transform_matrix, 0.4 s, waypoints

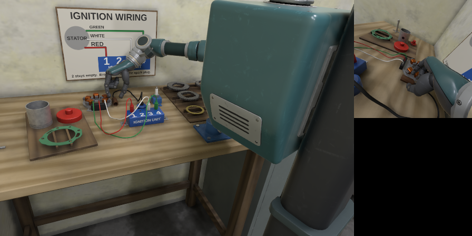R 635 29 35, -20 25 -95, 29 94 18, 16, tips 15 25 124, 15 69 125, 6 43 74, -10 40 66, -21 39 60. Base. Camera -172 406 427, 66 -57 -48, -62 -78 8
matrix: -0.936 0.289 -0.202 0.635 0.237 0.940 0.246 0.029 0.261 0.183 -0.948 0.035; gripper: 0.016; thumb: 0.015 0.025 0.124; index: 0.015 0.069 0.125; middle: 0.006 0.043 0.074; ring: -0.010 0.040 0.066; little: -0.021 0.039 0.060
base: 0.000 0.000 0.000

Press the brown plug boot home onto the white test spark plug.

matrix: -0.936 0.289 -0.202 0.633 0.237 0.940 0.246 0.020 0.261 0.182 -0.948 0.018; gripper: 0.015; thumb: 0.016 0.026 0.124; middle: 0.006 0.043 0.073; ring: -0.010 0.040 0.065; little: -0.022 0.039 0.059
